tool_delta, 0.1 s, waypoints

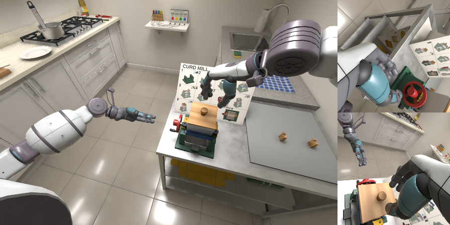R 170 345 374, 0 100 3, -58 -3 81, 40, tips 21 28 153, 34 88 154, 9 88 154. L -96 550 449, 96 1 -27, -13 -86 -48, 38, tips 21 -29 153, 34 -87 155, 9 -87 155. Base. Camera 1545, 0 75 66, 100 0 0

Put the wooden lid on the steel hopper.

R483471467500500500499t500500500i500500500m500500500 L499500501499499500501t500501501m499500500 B500500500
